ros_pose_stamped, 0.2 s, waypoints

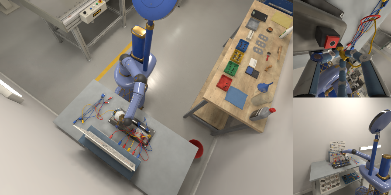R 486 195 117, -13 -65 -75, -10 -74 66, 20, tips 0 -18 147, 15 8 148, -16 10 149. Base. Camera 665 532 1315, -35 -15 -92, -54 84 7
pose: {position: {x: 0.4863, y: 0.1948, z: 0.1167}, orientation: {x: 0.932, y: -0.072, z: -0.044, w: 0.351}}
gripper: {position: 0.0200}
thumb: {thumb_x: 0.0000, thumb_y: -0.0177, thumb_z: 0.1466}
index: {index_x: 0.0151, index_y: 0.0082, index_z: 0.1478}
middle: {middle_x: -0.0160, middle_y: 0.0104, middle_z: 0.1490}
base: {forward: 0.0000, left: 0.0000, turn_left: 0.000}

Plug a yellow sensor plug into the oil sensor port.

pose: {position: {x: 0.4864, y: 0.1950, z: 0.1185}, orientation: {x: 0.932, y: -0.070, z: -0.049, w: 0.353}}
gripper: {position: 0.0229}
thumb: {thumb_x: 0.0000, thumb_y: -0.0195, thumb_z: 0.1466}
index: {index_x: 0.0169, index_y: 0.0098, index_z: 0.1465}
middle: {middle_x: -0.0170, middle_y: 0.0104, middle_z: 0.1470}
base: {forward: 0.0001, left: 0.0003, turn_left: 0.000}
